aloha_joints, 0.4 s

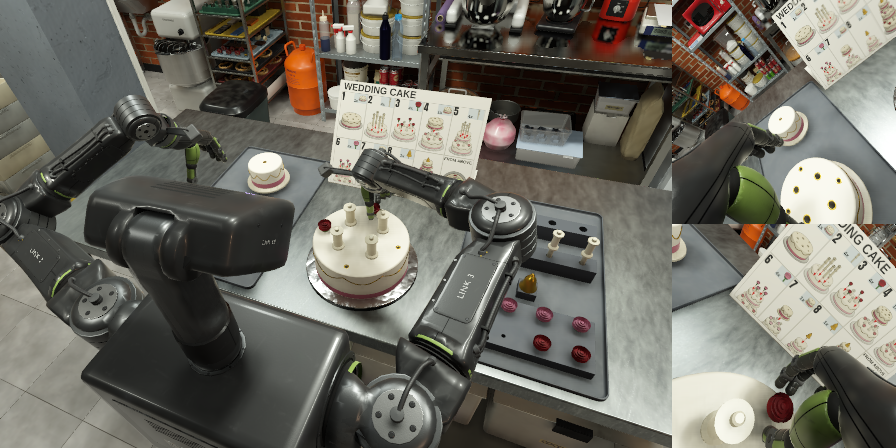R joints 102 16 -105 84 69 -62 66, 585 -2 117, -1 0 -100, 98 17 -1, 42, tips 15 18 125, 24 75 126, 6 75 125, -10 41 62, -21 40 57. L joints 97 77 -69 116 81 -86 37, 442 348 251, -1 0 -100, -100 1 1, 96, tips 15 12 123, 21 -106 124, 4 -106 125, -13 -107 122, -28 -104 102. Torso joints 445. Base. Camera -144 -253 826, 64 31 -70, 38 -92 -7
[1.700, 1.344, -1.198, 2.018, 1.418, -1.503, 0.651, 1.00, 0.015, 0.012, 0.123, 0.021, -0.106, 0.124, 0.004, -0.106, 0.125, -0.013, -0.107, 0.122, -0.028, -0.104, 0.102, 1.773, 0.286, -1.825, 1.466, 1.201, -1.080, 1.159, 0.44, 0.015, 0.018, 0.125, 0.024, 0.075, 0.126, 0.006, 0.075, 0.125, -0.010, 0.041, 0.062, -0.021, 0.040, 0.057, 0.445, 0.000, 0.000, 0.000]

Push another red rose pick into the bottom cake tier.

[1.702, 1.344, -1.197, 2.018, 1.419, -1.506, 0.652, 1.00, 0.015, 0.012, 0.123, 0.021, -0.106, 0.124, 0.004, -0.106, 0.125, -0.013, -0.107, 0.122, -0.028, -0.104, 0.102, 1.876, 0.325, -1.767, 1.487, 1.309, -1.166, 1.094, 0.46, 0.015, 0.017, 0.125, 0.024, 0.076, 0.126, 0.006, 0.076, 0.125, -0.010, 0.040, 0.065, -0.021, 0.039, 0.059, 0.444, 0.000, 0.000, 0.000]
